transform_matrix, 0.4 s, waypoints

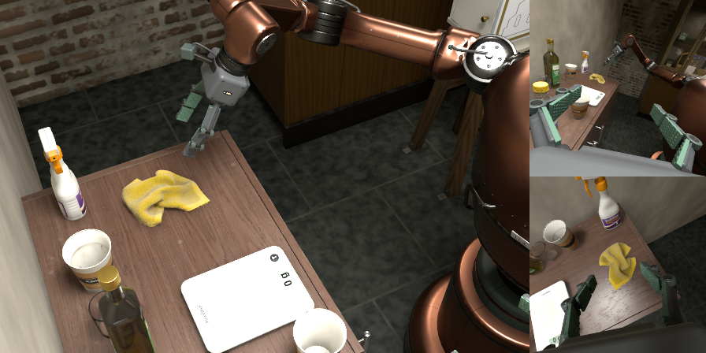R 737 -395 985, 52 -13 -85, -23 -97 0, 95. L 514 242 1062, 19 -97 -14, -98 -19 -1, 138. Camera 977 507 1886, -27 -60 -75, -90 43 -1
right matrix: 0.822 -0.233 0.519 0.737 -0.195 -0.972 -0.128 -0.395 0.535 0.003 -0.845 0.985; gripper: 0.095
left matrix: 0.019 -0.982 0.190 0.514 -0.136 -0.190 -0.972 0.242 0.991 -0.008 -0.137 1.062; gripper: 0.138

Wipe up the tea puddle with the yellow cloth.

done
